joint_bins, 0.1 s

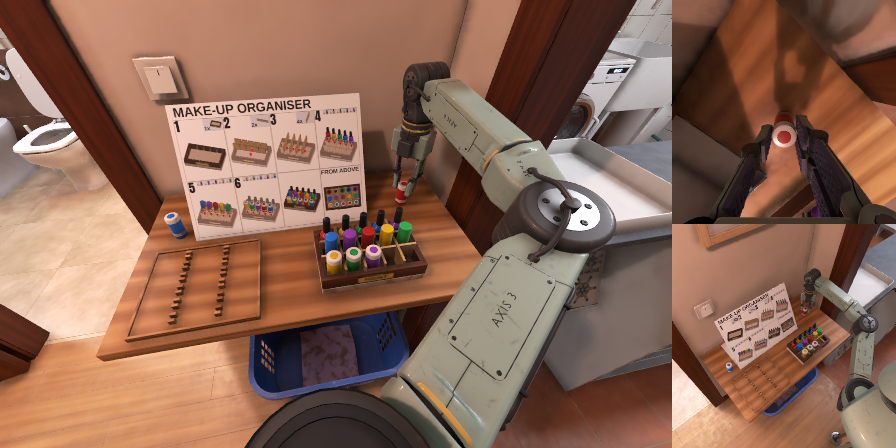R joints 52 103 -84 69 -80 100 57, 817 -170 64, 0 0 -100, -62 -79 0, 28. Torso joints 543. Base. Camera 238 1 476, 72 1 -70, 1 -100 0

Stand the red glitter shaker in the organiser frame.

127 132 130 127 131 132 129 43 128 128 128 128
